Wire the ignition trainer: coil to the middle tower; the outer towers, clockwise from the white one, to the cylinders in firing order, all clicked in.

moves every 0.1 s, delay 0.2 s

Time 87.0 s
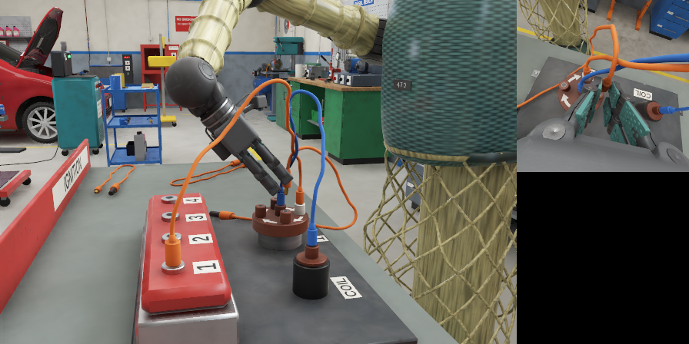C514 R506558453565575512518500402015e493460550

R501513500
R501508500
R501506500
R500506500
R501506500
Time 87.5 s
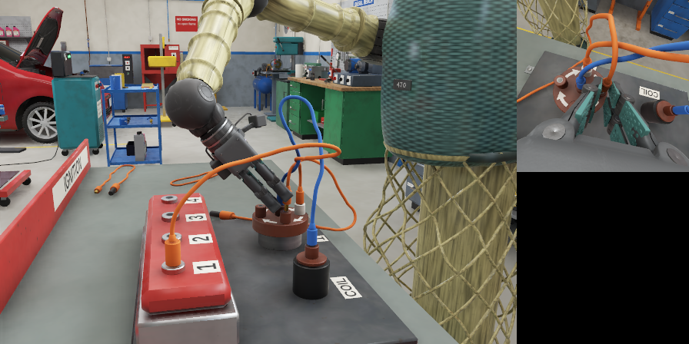C514 R507564453565575512518500402015e493464549

hold
R501503499
hold
hold
R501506500499500501500
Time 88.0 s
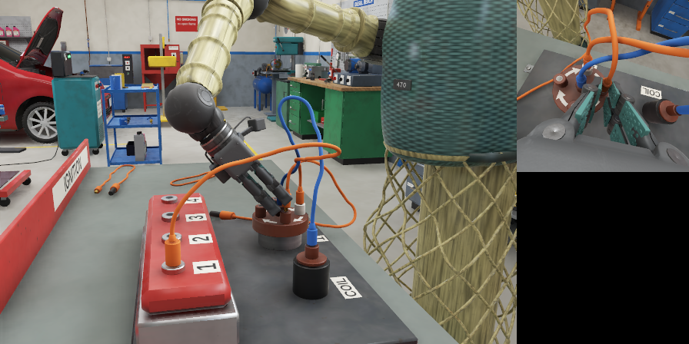C514 R506565453565575512518501402015e493465549

R502510500499500502500
R502513500499500503500
R503517500
R503516500500500503500
hold
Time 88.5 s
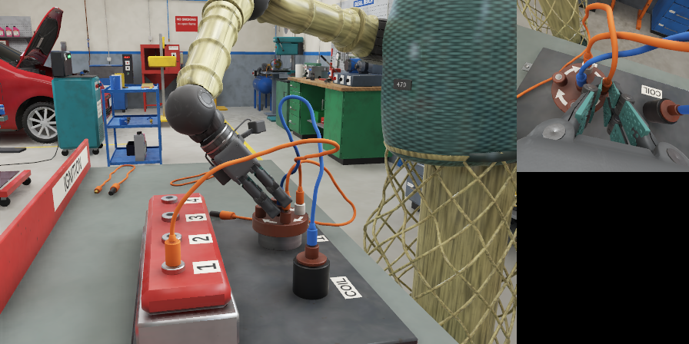C514 R506567453564576512518499402015e492466549

hold
R503510500
R502505500500500501500
R501500500501500500500
R501498500
